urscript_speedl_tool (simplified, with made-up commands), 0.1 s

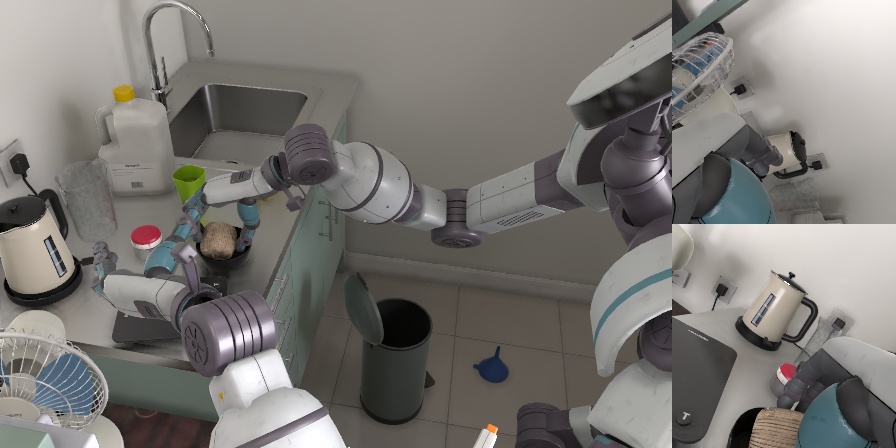R -225 763 942, -29 96 2, -95 -29 8, 61, tips 22 15 153, 30 95 155, 6 97 155. L -264 560 692, -13 0 99, 91 -39 12, 119, tips 21 13 152, 30 -130 154, 6 -130 154. Camera 1599, 0 61 79, 100 0 0

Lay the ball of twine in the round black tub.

right: speedl(in_tool([0.000, 0.001, -0.003, 0.00, 0.00, 0.00]), a=5)
right: rq_move(92)
right: set_thumb([0.000, -0.014, 0.000])
right: set_index([0.000, 0.028, 0.000])
right: set_middle([0.000, 0.018, 0.000])
left: speedl(in_tool([0.000, 0.000, 0.000, 0.00, 0.00, 0.00]), a=5)
left: rq_move(0)
left: set_thumb([0.000, 0.000, 0.000])
left: set_index([0.000, 0.000, 0.000])
left: set_middle([0.000, 0.000, 0.000])
